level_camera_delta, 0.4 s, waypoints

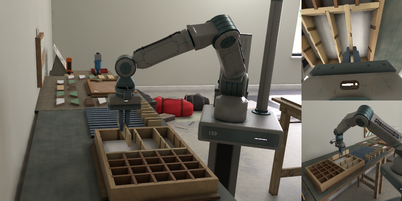R -78 408 1117, 0 100 3, -96 1 -27, 8. Base. Camera 502, 1 26 96, 100 -5 0

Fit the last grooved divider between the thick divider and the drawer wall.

R500508499500502500492
